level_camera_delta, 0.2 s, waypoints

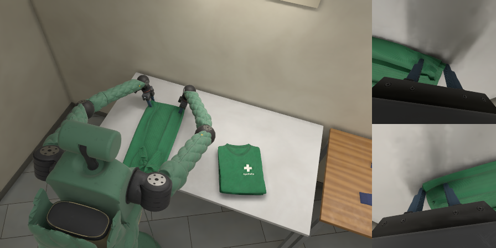R 8 1772 1468, -26 96 2, -26 -6 -96, 46. L -213 1772 1527, 24 96 -12, 26 5 96, 50. Base. Camera 2609, 2 80 60, 100 -2 0

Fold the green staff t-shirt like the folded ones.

R498503494500500500494 L499503494500501500494 B500500500
